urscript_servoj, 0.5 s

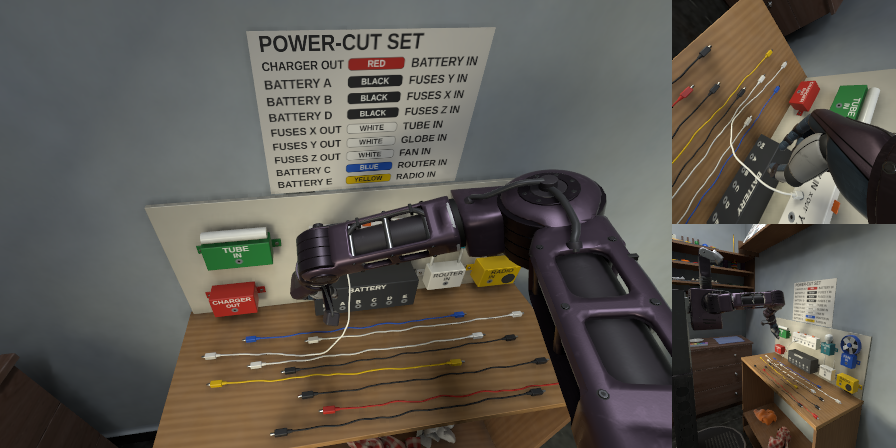R joints 99 25 -113 105 63 -62 8, 517 -45 1047, 32 -53 -79, 35 84 -42, 12, tips 13 22 104, 12 56 105, 6 36 62, -8 34 55, -18 33 50. Torso joints 783. Base. Head -8 38. Camera 136 -14 1518, 78 -11 -61, -14 -99 0
servoj([1.7194, 0.4282, -1.9758, 1.8303, 1.0941, -1.0764, 0.1422])
rq_move(218)
set_thumb([0.013, 0.022, 0.104])
set_index([0.012, 0.056, 0.105])
set_middle([0.006, 0.036, 0.062])
set_ring([-0.008, 0.034, 0.055])
set_little([-0.018, 0.033, 0.050])
set_torso([0.783])
set_base([0.000, 0.000, 0.0000])
set_head([-0.1363, 0.6564])

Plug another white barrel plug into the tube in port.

servoj([1.7197, 0.4390, -1.9773, 1.8347, 1.0927, -1.0716, 0.1383])
rq_move(217)
set_index([0.012, 0.057, 0.105])
set_ring([-0.009, 0.034, 0.055])
set_little([-0.018, 0.033, 0.049])
set_base([0.030, 0.132, -0.1243])
